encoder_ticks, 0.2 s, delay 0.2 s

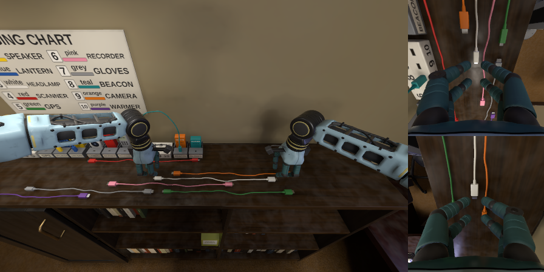R joints 77 58 -86 95 83 -84 36, 497 -295 63, 0 0 -100, 100 1 0, 17, tips 19 -17 131, 19 17 131, -19 17 131, -19 -17 131. L joints 102 41 -118 95 97 -69 51, 498 196 68, 0 1 -100, -100 0 0, 16, tips 19 16 131, 19 -16 131, -19 -16 131, -19 16 131. Torso joints 872. Base. Head 0 43. Camera 138 -4 577, 73 0 -68, 0 -100 0
2927,2703,1067,3124,2988,1098,2463,17,19,-17,131,19,17,131,-19,17,131,-19,-17,131,3210,2519,702,3133,3152,1258,2623,16,19,16,131,19,-16,131,-19,-16,131,-19,16,131,872,0,0,2048,2049,2537

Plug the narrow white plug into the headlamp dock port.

2908,2668,1059,3125,2970,1114,2507,23,19,-20,131,19,20,131,-19,19,131,-19,-20,131,3177,2473,706,3109,3142,1280,2648,18,19,18,131,19,-17,131,-19,-18,131,-19,18,131,872,0,0,2048,2050,2537
